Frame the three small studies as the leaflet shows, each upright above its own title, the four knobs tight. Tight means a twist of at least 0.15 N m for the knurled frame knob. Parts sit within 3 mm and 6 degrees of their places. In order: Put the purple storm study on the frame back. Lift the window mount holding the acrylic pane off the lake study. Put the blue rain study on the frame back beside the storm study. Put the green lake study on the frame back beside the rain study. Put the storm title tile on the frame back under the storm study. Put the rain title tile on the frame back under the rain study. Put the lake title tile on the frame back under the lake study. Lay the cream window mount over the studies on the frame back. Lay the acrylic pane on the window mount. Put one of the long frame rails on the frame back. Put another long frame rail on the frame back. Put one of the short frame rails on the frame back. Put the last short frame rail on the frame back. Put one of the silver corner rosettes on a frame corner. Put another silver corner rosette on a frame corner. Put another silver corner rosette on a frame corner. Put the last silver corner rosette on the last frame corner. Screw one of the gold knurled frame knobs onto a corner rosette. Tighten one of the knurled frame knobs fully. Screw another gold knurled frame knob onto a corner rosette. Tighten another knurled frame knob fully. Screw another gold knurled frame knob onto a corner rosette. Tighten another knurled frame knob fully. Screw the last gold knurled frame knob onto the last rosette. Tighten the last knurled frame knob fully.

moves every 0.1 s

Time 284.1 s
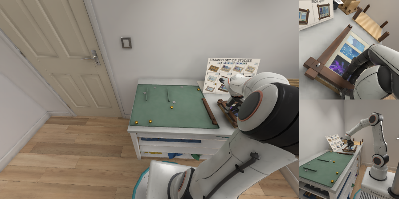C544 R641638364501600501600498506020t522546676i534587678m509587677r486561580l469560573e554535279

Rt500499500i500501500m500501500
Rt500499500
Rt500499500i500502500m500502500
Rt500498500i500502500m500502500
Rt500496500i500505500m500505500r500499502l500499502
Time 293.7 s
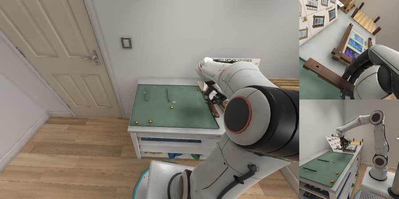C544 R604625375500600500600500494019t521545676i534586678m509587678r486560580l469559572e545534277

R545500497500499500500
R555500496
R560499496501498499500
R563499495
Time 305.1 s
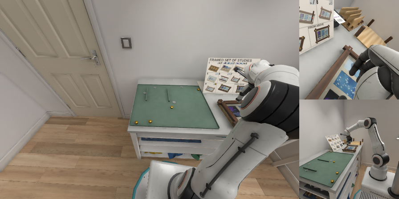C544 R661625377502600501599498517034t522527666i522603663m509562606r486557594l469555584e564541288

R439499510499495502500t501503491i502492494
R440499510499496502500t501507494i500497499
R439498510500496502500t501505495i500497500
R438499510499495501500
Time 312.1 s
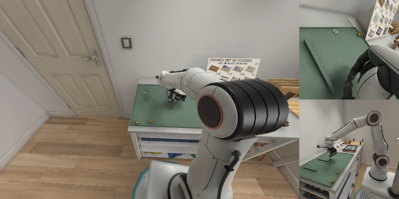C544 R549643396500600500589500546006t525545655i525583657m509562594r486558584l470558575e536536284

R501461500
R501463500r500502498
R500472499
R500482499
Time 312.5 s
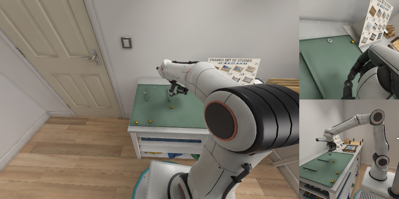C544 R549628396500600500589500546006t525545655i525583657m509563592r486560581l469559574e537534279

R500492500
hold
R501500499
hold
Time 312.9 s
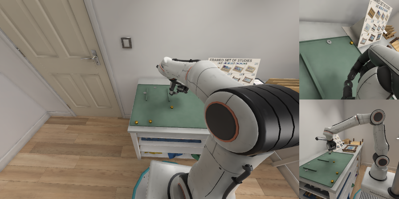C544 R549626396500600500589500546006t525545655i525583657m509563592r486560581l469559574e537534279

R502499498
R505498496
R512497492
R524497485
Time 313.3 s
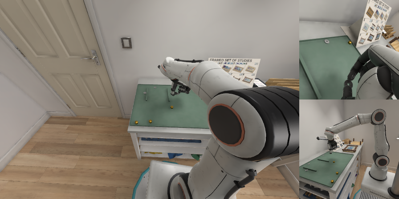C544 R552625394500600500589500546006t525545655i525583657m509563592r486560581l469559574e538534277

R535497479
R544498473
R549499469
R552499467
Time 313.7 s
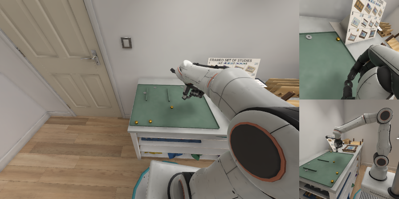C544 R572625382499600500589501546006t525545655i525583657m509563592r486560581l469559574e540532265

R553498466
R553498467
R552499467
R553500467
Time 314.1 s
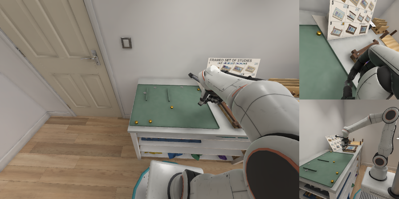C544 R594625368499600500589501546006t525545655i525583657m509563592r486560581l469559574e539532255

R552499467
R553499467
R552499467
R553500467
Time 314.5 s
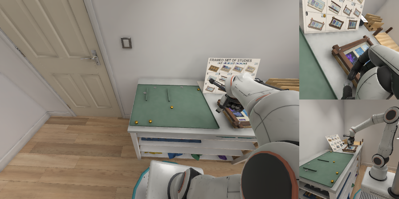C544 R616625354499600501589501546006t525545655i525583657m509563592r486560581l469559574e536532252

R552500468
R551501469
R547502471
R538505476
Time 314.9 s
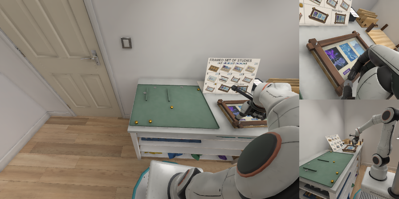C544 R635625342499600501589501546006t525545655i525583657m509563592r486560581l469559574e537532255

R527508483
R515509491
R506508497
hold
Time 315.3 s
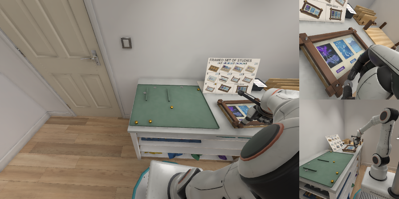C544 R643629338500600500589500546006t525545655i525583657m509563592r486560581l469559574e539532258

R499501500
hold
hold
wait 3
R499500500
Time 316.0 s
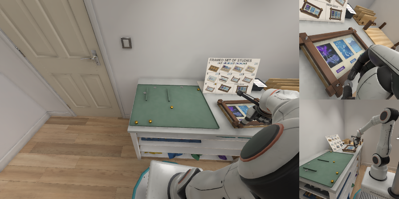C544 R643630338500600500589499546006t525545655i525583657m509563592r486560581l469559574e539532258

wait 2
R500499500
Rt499504498i501495497
R500501501
R499505503
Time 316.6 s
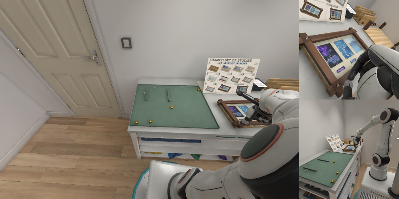C544 R643630338500600500589499546007t524545655i525583656m509563592r486560581l469559574e539532258

R499510506
R499514508500500501500
R499514507
R499510504
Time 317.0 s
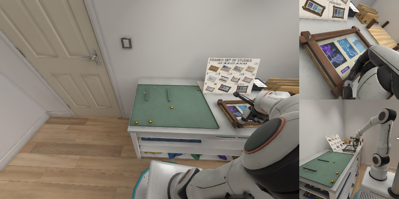C544 R642635341499600500589501546007t523545655i526583656m509563592r486560581l469559574e542532261

R499506502
R500503501
hold
R498501498
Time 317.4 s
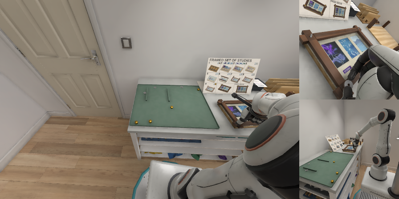C544 R642637342500600500589500546007t523545655i526583656m509563592r486560581l469559574e543532261

R498501498
R501501499
R502501500
R500502500
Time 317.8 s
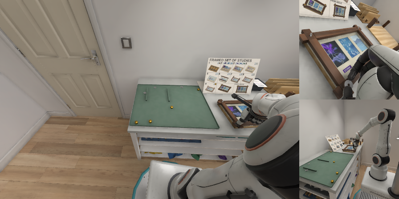C544 R642638341499600500589500546007t523545655i526583656m509563592r486560581l469559574e543532261

R498502500
R499504500t502505498i501496498
R500504500
R500504500
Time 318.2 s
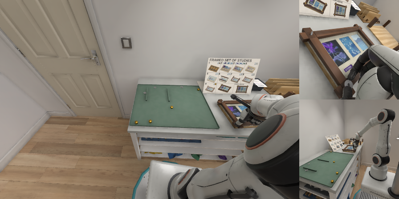C544 R642639341500600500589500546007t524545655i526583656m509563592r486560581l469559574e544532262

Rt500503499i500498499
Rt499500500i499500500
Rt500499500i500501500
Rt500498500i500502500
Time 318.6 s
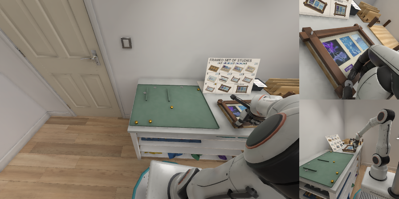C544 R642640341500600500589500546007t523544655i525583656m509563592r486560581l469559574e544532262

Rt500497500i499505500m500500501r500499501l500500501
Rt500493500i499510500m500499507r500498506l501497504
Rt500493500i499510500m500499510r500499506l501497505
Rt500496500i499507500r500499503l500499503
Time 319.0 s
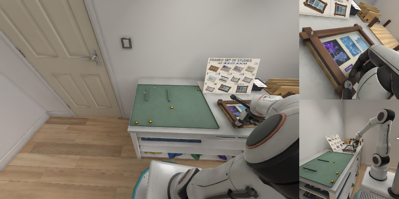C544 R642640341500600500589500546016t524539655i525591656m509562596r486558585l470557577e544532262

Rm499500506r500500503l500500502
Rl500500502
Rm500500503r500500503l501500502
Rr499500503l501500502
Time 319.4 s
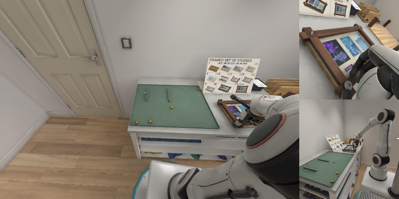C544 R642640341500600500589500546020t523537655i524596656m509562604r486558589l469556581e544532262

Rm500500501r499500503l500500502
Rr500500503l500500503
Rr500499502
Rr500499502
hold
R499498500
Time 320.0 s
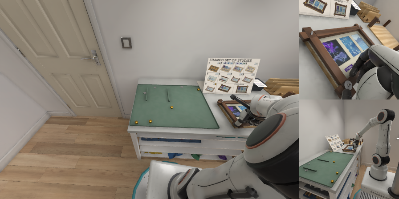C544 R642640341500600500589500546020t523537655i524596656m509562605r486557594l469556584e544532262

R499495500
R500487500
R500478500
R495473502500499500500t500502499i500498499r500500499
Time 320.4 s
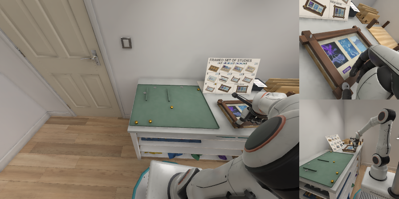C544 R642635341500600500589500546020t523537655i524596656m509562605r486557594l469556584e542532260

R487473506500497500500t501504499i501496499m500500496r500500496l501500497
R475477513500495500500t500501499i500499500m500501500r500500499l501500500
R462485521500493500500m500500501r500500501
R453493526499491500500t500499501
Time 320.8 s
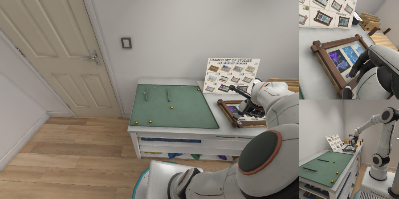C544 R632625347500600501586499552018t524539654i524594656m509562604r486557593l470556583e537532255

R447498529499489501500m500500501
R445500530500489501500
R443501531501489501500
R444500530501489502500
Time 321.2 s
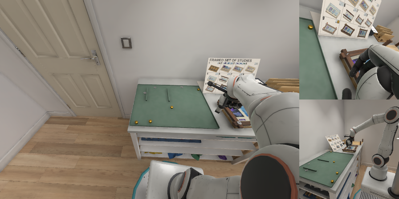C544 R609625360502600500577499564018t524539655i524595656m509562605r486557594l470556584e535533250

R444500531500489502500
R444500531500489502500
R443501531501488502500
R444500530501488502500
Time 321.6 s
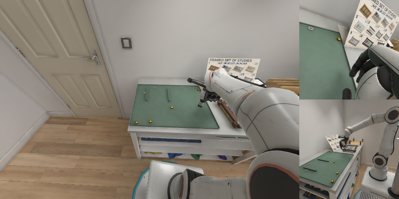C544 R585625373501600499565500576018t524539655i524595656m509562605r486557594l470556584e538532250

R443500531501489502500
R444501531501489502500
R444501530501489502500
R445501530501489502500
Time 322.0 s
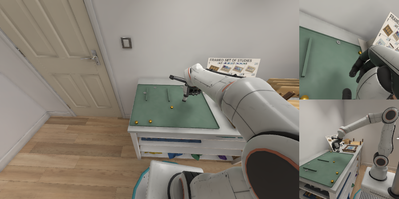C544 R561625386501600500552500586018t524539655i524595656m509562605r486557594l470556584e540532257

R445500530501489501500
R444500531500489501500
R444500531500489502500
R444501530501489502500
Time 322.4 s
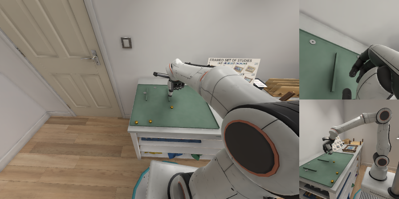C544 R537625400502600499537501593018t524539655i524595656m509562605r486557594l470556584e539533269

R444501530501489502500
R445500530501489502500
R445500531501489502500
R446500530502489501500
